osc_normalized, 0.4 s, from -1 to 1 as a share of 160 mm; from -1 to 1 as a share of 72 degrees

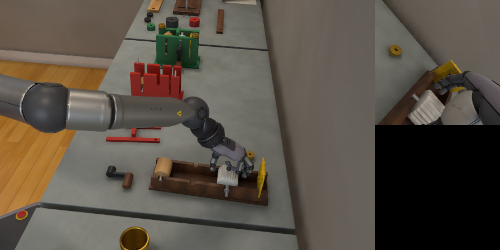R 566 -506 861, 0 0 -100, 76 -64 0, 67, tips 12 -1 104, 20 79 106, 5 78 105, -9 34 55. Base. Camera 129 -965 1515, 43 64 -64, 85 -53 4

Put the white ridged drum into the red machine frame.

[0.001, 0.000, -0.046, 0.000, 0.000, 0.000, -0.65, 0.000, 0.000, 0.000, 0.000, 0.000, 0.000, 0.000, 0.000, 0.000, 0.000, 0.000, 0.000, 0.000, 0.000, 0.000]
